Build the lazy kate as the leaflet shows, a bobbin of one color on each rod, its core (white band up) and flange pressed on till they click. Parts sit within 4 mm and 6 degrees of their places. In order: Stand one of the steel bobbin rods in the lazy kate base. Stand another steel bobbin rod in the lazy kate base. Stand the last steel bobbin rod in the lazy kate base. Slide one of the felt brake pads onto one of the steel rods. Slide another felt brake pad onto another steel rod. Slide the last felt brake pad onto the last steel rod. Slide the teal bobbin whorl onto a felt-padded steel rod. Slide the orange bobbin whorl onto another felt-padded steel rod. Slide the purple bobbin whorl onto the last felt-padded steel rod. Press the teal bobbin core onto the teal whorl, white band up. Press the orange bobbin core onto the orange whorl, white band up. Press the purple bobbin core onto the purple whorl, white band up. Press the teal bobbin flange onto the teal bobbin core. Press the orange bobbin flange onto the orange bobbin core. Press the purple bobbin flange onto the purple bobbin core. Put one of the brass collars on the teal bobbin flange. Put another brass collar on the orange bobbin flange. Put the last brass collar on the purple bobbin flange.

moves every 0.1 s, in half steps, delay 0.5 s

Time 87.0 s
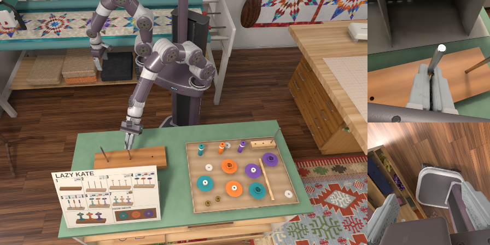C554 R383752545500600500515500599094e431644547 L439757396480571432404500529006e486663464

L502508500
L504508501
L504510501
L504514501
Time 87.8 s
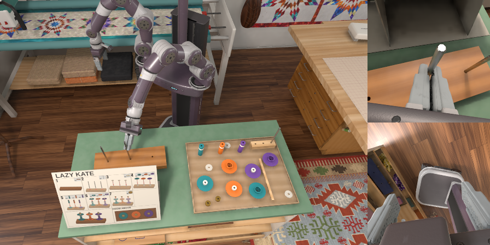C554 R383751545500600500515500599094e431644547 L438759397479570432404500529006e484665464

L504498499
L504492499
L504486501
hold
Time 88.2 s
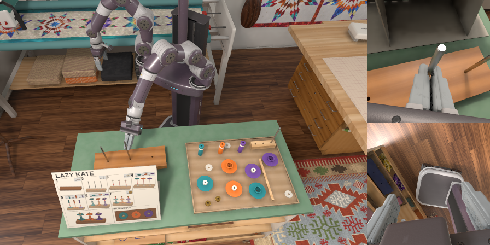C554 R383752546500600500515500599094e430644547 L438759397479569431404500529006e484665464

hold
hold
hold
L504504501
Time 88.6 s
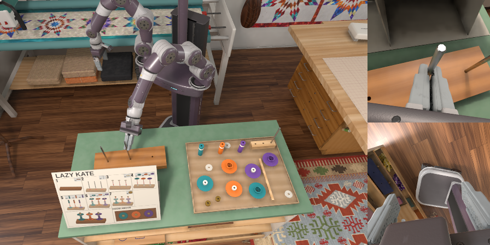C554 R383752545500600500515500599094e431644547 L438758396480571432404500529006e485664464

L505508503
L503510503
L503508503
L503510503
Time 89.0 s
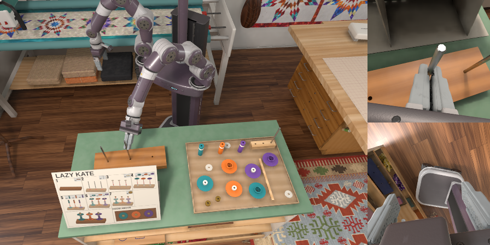C554 R383752545500600500515500599094e431644547 L438757397480571432404500529006e485664464

L504514501
L504516501
hold
hold
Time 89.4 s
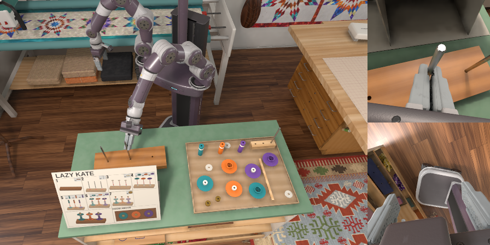C554 R383751545500600500515500599094e431644547 L438759397480570432404500529006e485665464

L502506499
L504498501
L504492501
L504486501
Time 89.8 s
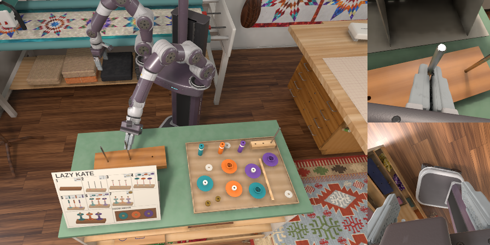C554 R383752546500600500515500599094e430644547 L438759397479569431404500529006e485665464

hold
hold
hold
hold
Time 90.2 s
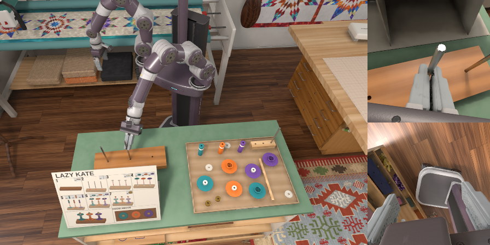C554 R383752545500600500515500599094e431644547 L438758397480571432404500529006e485664464

L502504500
L501508502
L503510503
L504510501
L504510501
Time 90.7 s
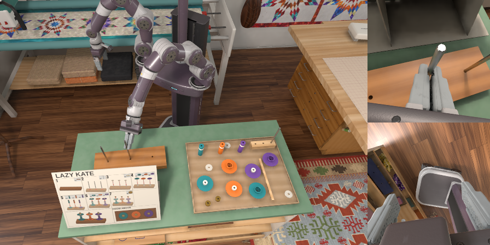C554 R383752545500600500515500599094e431644547 L438757397480571432404500529006e485663465

L504514501
hold
L502516499
hold
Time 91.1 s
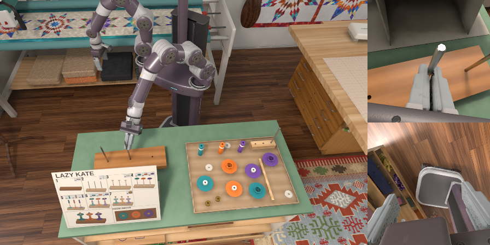C554 R383751545500600500515500599094e431644547 L438759397479570432404500529006e485665464

hold
L504506499
L504498499
L504492499
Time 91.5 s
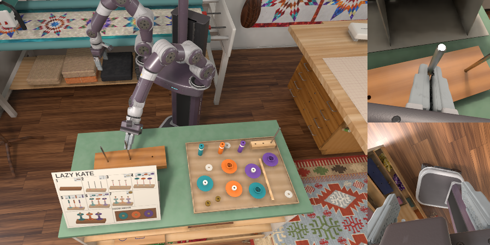C554 R383752546500600500515500599094e430644547 L438759397479569431404500529006e485665464

L504488501
L501488502
hold
L502496500
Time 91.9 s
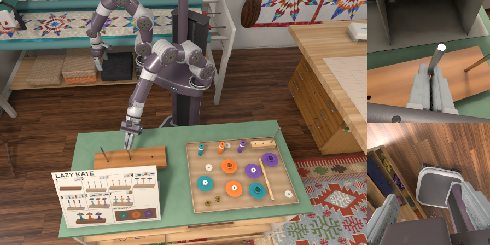C554 R383752545500600500515500599094e431644547 L438759397479570432404500529006e485665464

hold
hold
L505498497
L504498493
